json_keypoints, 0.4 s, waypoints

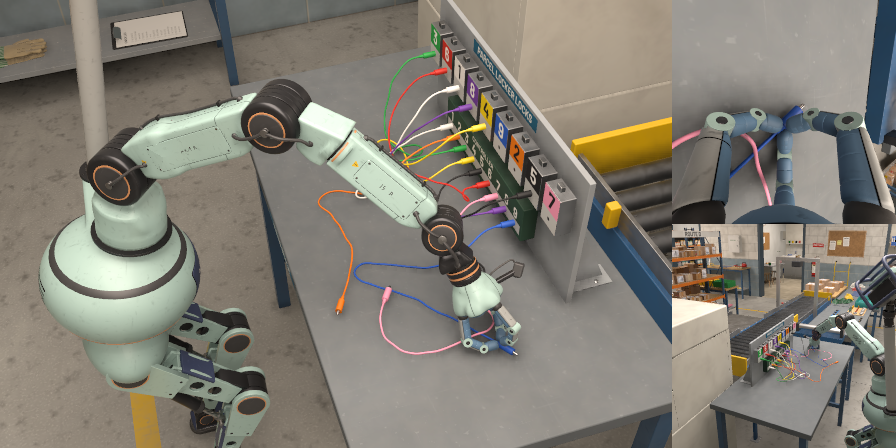R 553 -492 857, 30 -49 -82, -53 -80 28, 7, tips 0 -11 132, 10 6 130, -10 7 132. Base. Camera 71 -1322 2088, 16 70 -70, 96 -28 -6
{"arm": {"points": [516.9, -433.1, 954.7, 559.8, -481.5, 852.7, 545.6, -502.8, 860.3], "thumb": [0.0, -10.6, 131.6], "index": [9.9, 5.8, 130.3], "middle": [-9.9, 6.7, 131.9]}, "base": [0.0, 0.0, 0.000]}

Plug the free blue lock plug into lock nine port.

{"arm": {"points": [517.0, -433.6, 954.7, 557.8, -484.4, 853.5, 547.2, -500.3, 859.1], "thumb": [0.0, -9.0, 130.1], "index": [8.5, 4.5, 130.9], "middle": [-6.0, 3.8, 129.0]}, "base": [0.2, 0.0, 0.001]}
